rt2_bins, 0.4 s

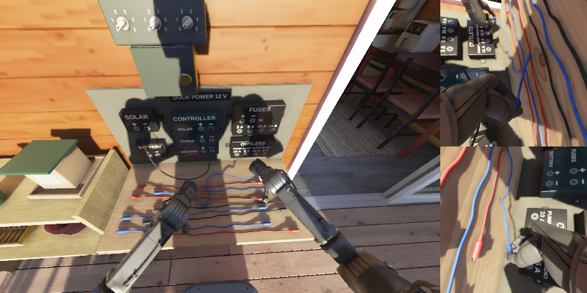R 558 -209 56, 51 -47 -72, 68 74 -1, 1, tips 13 30 104, 13 50 106, 6 38 53, -8 35 47, -18 35 43. L 472 117 56, 52 47 -71, -66 75 1, 2, tips 13 -28 104, 13 -48 105, 6 -38 53, -8 -36 47, -18 -35 43. Base. Camera 133 -5 654, 70 -4 -71, -6 -100 0

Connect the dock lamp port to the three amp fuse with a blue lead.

0 132 141 137 129 128 187 255 128 128 128 128 128 128 128 128 128 128 128 128 128 128 128 153 65 145 127 129 78 255 127 128 128 128 129 127 128 128 128 128 128 128 128 128 128 128 128 128
